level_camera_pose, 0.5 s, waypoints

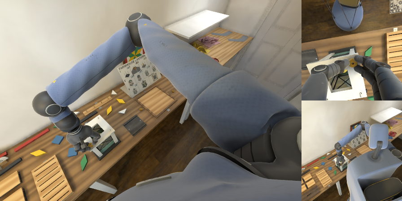R -336 696 258, 0 100 0, -86 0 -52, 11, tips 0 -17 175, 15 16 177, -15 17 177. Base. Camera 903, 0 77 64, 100 0 0
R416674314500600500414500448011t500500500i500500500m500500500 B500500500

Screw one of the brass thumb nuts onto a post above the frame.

R416674314500600500408500538000t500516493i500487495m500485494 B500500499
